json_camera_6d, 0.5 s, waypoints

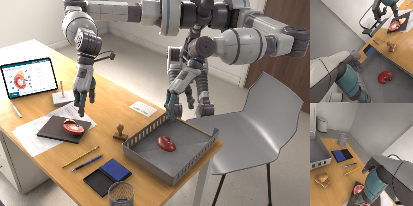R -280 12 1154, -5 82 57, -22 55 -80, 52, tips 22 8 153, 22 107 155, 9 54 93. L 103 30 1099, 12 90 42, 72 -37 59, 94, tips 21 -1 154, 30 -115 155, 6 -116 155. Camera 839, 4 -82 -57
{"right": {"position": [-0.280, 0.012, 1.154], "rotation": [0.973, 0.165, -0.158, -0.224, 0.550, -0.805], "gripper": 0.052, "thumb": [0.022, 0.008, 0.153], "index": [0.022, 0.107, 0.155], "middle": [0.009, 0.054, 0.093]}, "left": {"position": [0.103, 0.030, 1.099], "rotation": [-0.681, -0.229, 0.695, 0.722, -0.367, 0.586], "gripper": 0.094, "thumb": [0.021, -0.001, 0.154], "index": [0.030, -0.115, 0.155], "middle": [0.006, -0.116, 0.155]}}

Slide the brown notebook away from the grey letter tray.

{"done": true}
